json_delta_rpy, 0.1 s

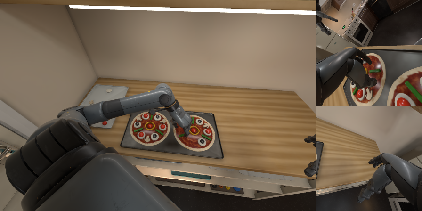R 488 -224 1094, 0 0 -100, 99 -12 0, 96, tips 17 -13 122, 29 106 123, 6 107 125, -18 107 121. L 436 154 915, 14 -8 -99, 8 99 -7, 30, tips 17 -14 123, 26 -78 125, 6 -44 74, -13 -40 66. Base. Head 38 48. Camera 113 48 1452, 53 41 -74, 62 -79 0

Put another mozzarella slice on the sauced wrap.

{"left": {"position": {"x": -0.7, "y": 18.4, "z": 1.6}, "rotation": {"roll": 0.1, "pitch": 0.4, "yaw": 4.0}, "grip": 0.33}}
